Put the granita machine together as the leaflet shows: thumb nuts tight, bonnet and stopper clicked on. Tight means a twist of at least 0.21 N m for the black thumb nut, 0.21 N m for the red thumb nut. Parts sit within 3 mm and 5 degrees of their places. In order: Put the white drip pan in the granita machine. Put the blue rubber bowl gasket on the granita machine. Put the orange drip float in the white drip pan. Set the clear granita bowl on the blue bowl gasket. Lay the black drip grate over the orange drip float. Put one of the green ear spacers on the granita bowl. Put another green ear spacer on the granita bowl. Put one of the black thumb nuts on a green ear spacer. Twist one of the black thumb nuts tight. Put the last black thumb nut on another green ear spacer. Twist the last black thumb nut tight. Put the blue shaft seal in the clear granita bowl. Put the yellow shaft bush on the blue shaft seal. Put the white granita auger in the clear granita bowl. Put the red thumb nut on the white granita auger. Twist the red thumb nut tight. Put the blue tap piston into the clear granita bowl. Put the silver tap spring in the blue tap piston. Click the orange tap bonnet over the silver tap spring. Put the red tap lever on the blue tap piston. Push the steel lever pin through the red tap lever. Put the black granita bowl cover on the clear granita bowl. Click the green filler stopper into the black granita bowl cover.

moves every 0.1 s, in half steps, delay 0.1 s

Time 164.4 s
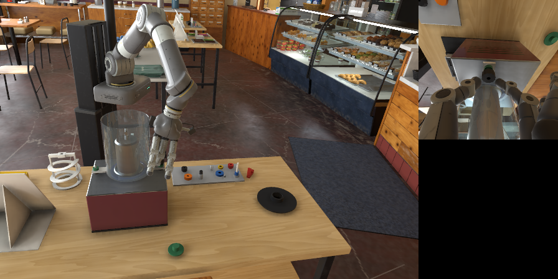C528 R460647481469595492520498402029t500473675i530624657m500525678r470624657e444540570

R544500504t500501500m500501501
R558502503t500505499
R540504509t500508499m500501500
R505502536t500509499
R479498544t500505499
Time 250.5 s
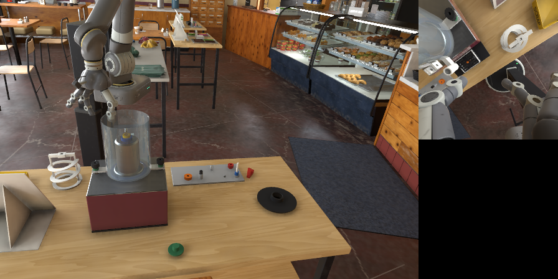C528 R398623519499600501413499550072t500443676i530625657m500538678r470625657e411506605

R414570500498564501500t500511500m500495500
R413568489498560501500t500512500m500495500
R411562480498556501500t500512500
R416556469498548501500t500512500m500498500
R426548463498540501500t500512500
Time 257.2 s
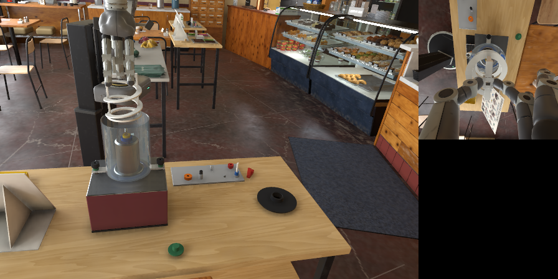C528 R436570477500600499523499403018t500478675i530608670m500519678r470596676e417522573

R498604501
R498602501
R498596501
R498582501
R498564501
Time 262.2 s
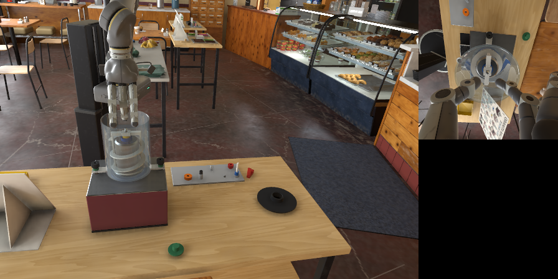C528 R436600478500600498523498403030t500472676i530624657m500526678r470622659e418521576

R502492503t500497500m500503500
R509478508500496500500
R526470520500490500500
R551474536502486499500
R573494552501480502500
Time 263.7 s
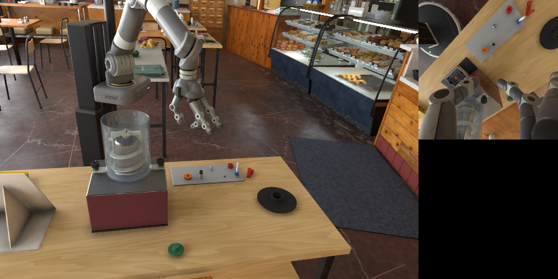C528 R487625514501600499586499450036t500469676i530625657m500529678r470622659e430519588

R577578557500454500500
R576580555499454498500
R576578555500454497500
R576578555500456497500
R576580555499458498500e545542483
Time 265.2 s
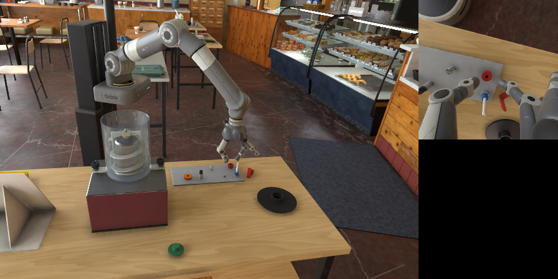C528 R537683550501600501593499537036t500469676i530625657m500529678r470622659e465552582

hold
hold
hold
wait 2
R499508498
R498518497
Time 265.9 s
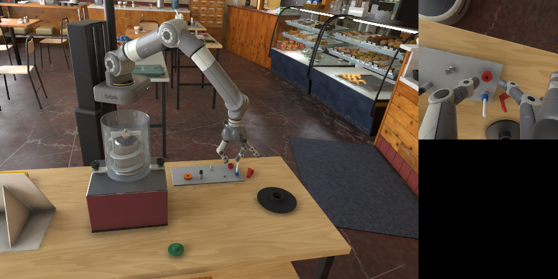C528 R537683550502600501593498537036t500469676i530625657m500529678r470622659e465553582

R498528497
R497532500
R498526501
R500514500
R500506500
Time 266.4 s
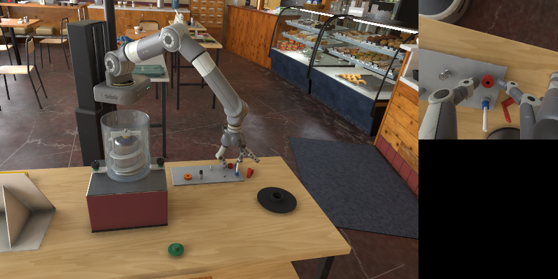C528 R536690550502600501593498537036t500469676i530625657m500529678r470622659e467557580

hold
hold
Rt500508500m500495500r500502498
Rt500510500
Rt500505500m500495500
Rt500505500m500495500r500503497
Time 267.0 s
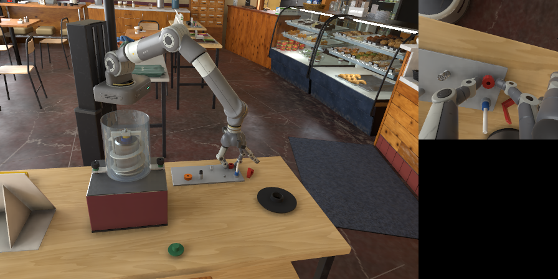C528 R536691550502600501593498537026t500476676i530625657m500525678r470621660e467557580

Rt500501500m500499500
Rt500503499i500498502m500495498r500502498
Rt500506498i500495505m500490497r500499501
Rt500508497i500493506m500488496r500495504
Ri500492507r500493506
Rt500508497i500492506m500489496r500492506
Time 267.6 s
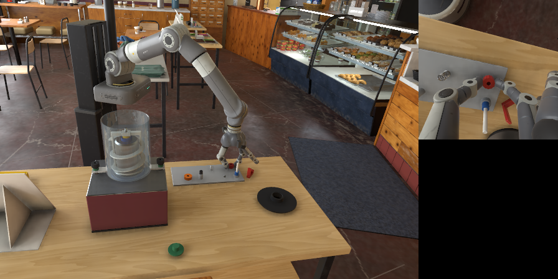C528 R536691550502600501593498537022t500477676i530620661m500522678r470618663e467557580

Rt500508498i500492506r500493505
Ri500494504
Ri500498501r500499501
R500490500
R499476498
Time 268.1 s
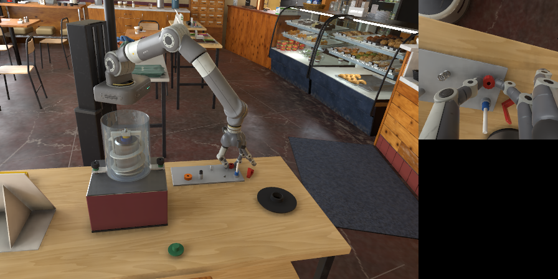C528 R536691550502600501593498537021t500478676i530605672m500522678r470607671e467557580

R488454491500502500500
R473436481500506500500
R454422467500512500500
R439418454500514500500
R431418447501516502500
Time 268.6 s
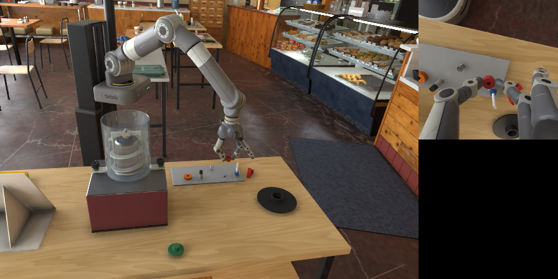C528 R530677546502600500595498532021t500478676i530603673m500523678r470608670e460546581

R430418448501520502500
R430418448501520502500
R430418448501520502500
R430418445501524502500
R431418447501524502500
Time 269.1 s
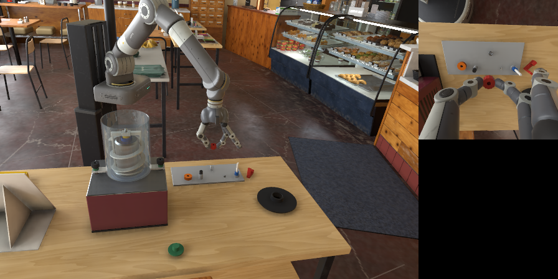C528 R511654531503600500599497515021t500478676i530603673m500523678r470608670e443530581

R430416448501524502500
R431416447501526502500
R431418447501526502500
R430418445500526503500
R428420447500524503500
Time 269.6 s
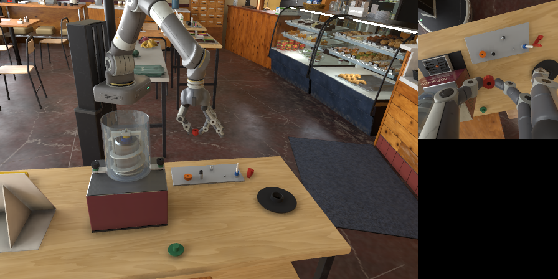C528 R491630516503600500600497491021t500478676i530603673m500523678r470608670e430520584

R428420447501524502500
R427422445501524502500
R426426443500524500500
R423430443500524500500
R419432441501522502500
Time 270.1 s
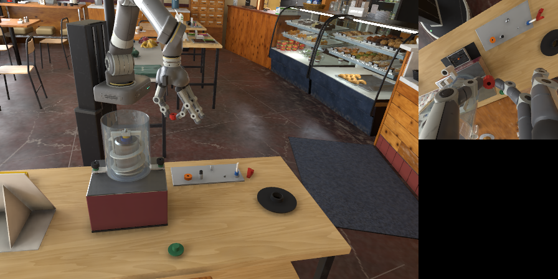C528 R471608501502600499595497467021t500478676i530603673m500523678r470608670e421516585

R419438441501520502500
R415448439501518502500
R415464442501516502500
R420484446500514500500
R436508456498510501500
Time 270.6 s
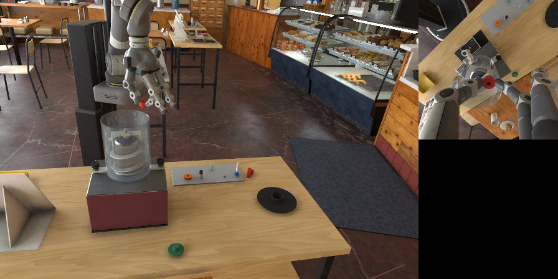C528 R447592485502600500587498450021t500478676i530603673m500523678r470608670e415518579

R454534473498506501500
R473550485500504500500
R491556495
R499550498
R501536502498500501500
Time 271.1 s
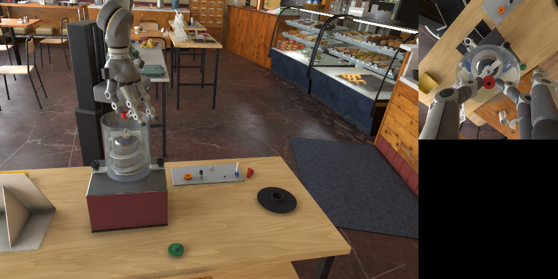C528 R436602478502600500583498445021t500478676i530603673m500523678r470608670e413520574

R500518503
R500506500
R500500500
hold
hold
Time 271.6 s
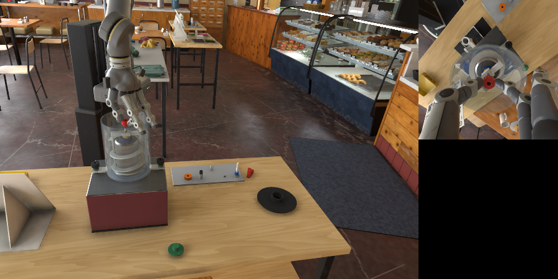C528 R436607478501600499583498445021t500478676i530603673m500523678r470608670e413521573

hold
R498502501
R498504501
R498510501
R500516500
R500518500
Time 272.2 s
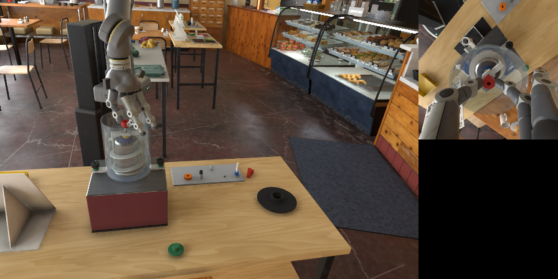C528 R436609478501600499583498445021t500478676i530603673m500523678r470608670e413521573

R500514500
R500508500
hold
hold
hold
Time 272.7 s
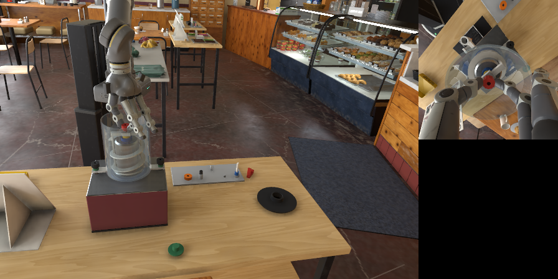C528 R436611478502600499583498445021t500478676i530603673m500522678r470608670e414521573

hold
Rt500504499i500501500m500494499
Rt500501500m500499500
Rt500498500m500501500
Rt500498500i500499500m500502500
Ri500501500
Rt500498500i500502499r500501499
R504500505i500503498m500499500r500502499
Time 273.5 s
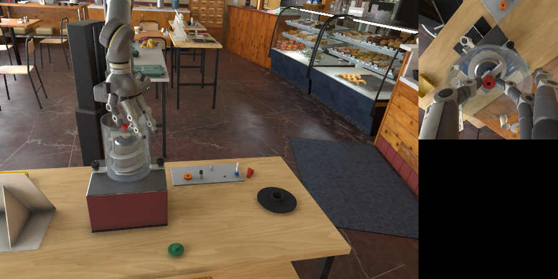C528 R436611478501600499583498445026t500476676i530604673m500525678r470608670e414521573

R513498513i500505497r500505497
R516496518i500512492r500510493
R515496516i500512491
R505498514i500511491r500505496
R491500512i500509492r500505496
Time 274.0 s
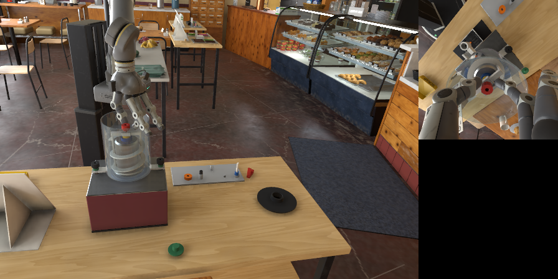C528 R439611481501600499583498445027t500474676i530614666m500524678r470616665e414520575

R480500500i500509492r500505496
R473498481r500505496
R472500466i500507494r500505495
R468500462m500497499r500505496
R482500466i500503497
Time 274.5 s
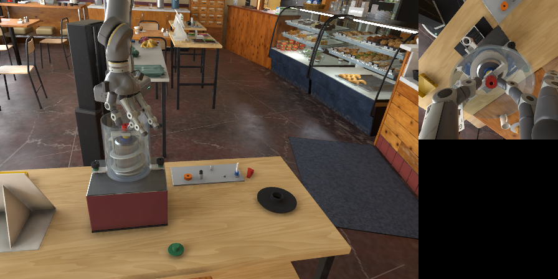C528 R434611478502600499584498445031t500474676i530620661m500529679r470620661e413520574

R514498472i500505496m500494498
R535500490r500504496
R534502514i500505496m500499500
R528500534i500504496m500501500
R536500540i500502498r500504496
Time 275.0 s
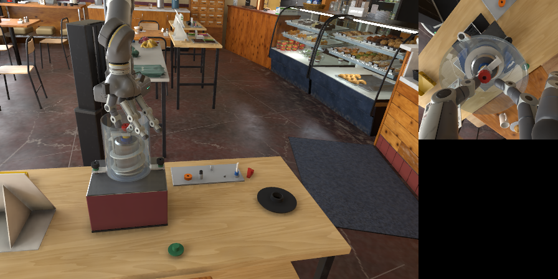C528 R436611475501600499583499445029t500471677i530623658m500523678r470622660e414524570

R525500536t500505498r500503497
R489502529t500506498
R463500511
R465498487t500501500
R474500470r500503497
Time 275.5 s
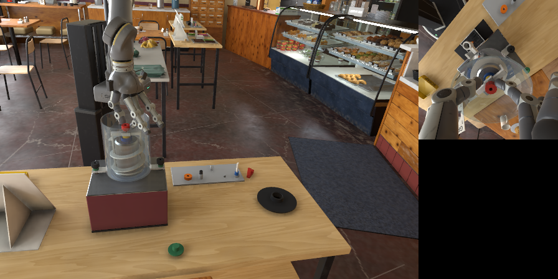C528 R436611482502600499583498445029t500474675i530625657m500526678r470621661e413519576

R468502462t500499500m500496499
R479502466m500495499
R511498471m500494499r500503497
R534498489m500497500
R537500515m500499500r500503497
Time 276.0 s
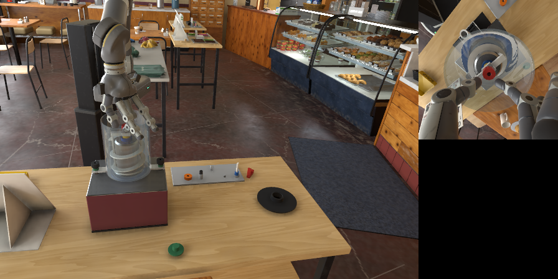C528 R434611473502600499583498445026t500474676i530625657m500523678r470619662e413524569

R530500532m500501500r500503497
R536500540t500503500r500503497
R522500536t500505499
R489502529t500507499
R464502512
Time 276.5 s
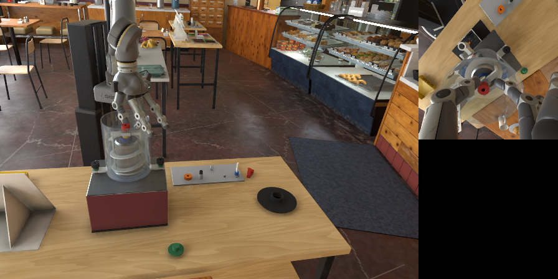C528 R440611481501600499584499445029t500472676i530625657m500524678r470616665e415521574

R465500487t500501500r500506495
R473500468
R468500462t500499500
R479500466m500495499r500505496
R511498471m500494499r500505496
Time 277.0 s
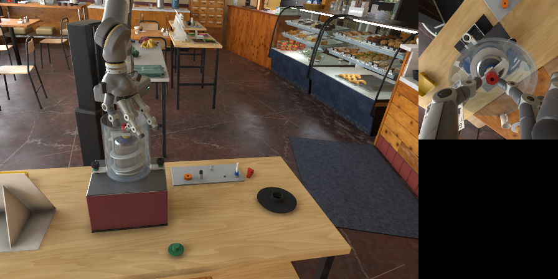C528 R432611476501600499583498445030t500474676i530625657m500527679r470618662e413521572

R534500489m500497500r500505496
R537502515m500499500r500504496
R530498532m500501500
R536498540r500503497
R524500537t500505499
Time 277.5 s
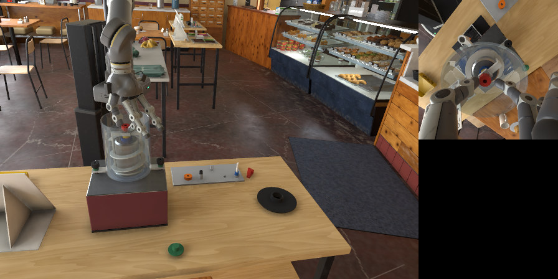C528 R438611477501600499583499445031t500469677i530625657m500523678r470621660e415523571

R489502529t500506498
R464502512r500504496
R465500487t500501500
R473500468
R467502460r500503497
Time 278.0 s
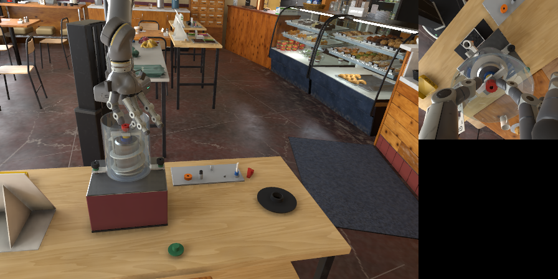C528 R435611480502600499584498445030t500474675i530625657m500528679r470622659e413519575

R479500466m500495499
R511498471m500494499r500503497
R537500489m500497500
R537502515m500499500
R528498534m500501500r500503497
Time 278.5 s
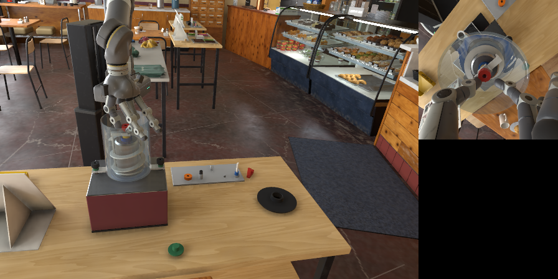C528 R436611473501600499583499445027t500473676i530625657m500523678r470621660e414524569

R536498540
R525500536
R489502529t500506498r500503497
R464502512
R463500485t500501500r500503497
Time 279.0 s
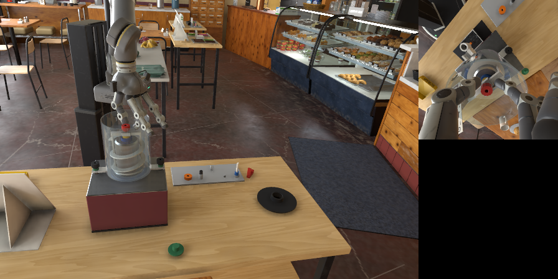C528 R438611482501600499583498445027t500474676i530625657m500524678r470619662e415519576

R473500468r500503497
R468502462r500503497
R479500466m500495499r500503497
R511498471m500494499
R535500490m500497500
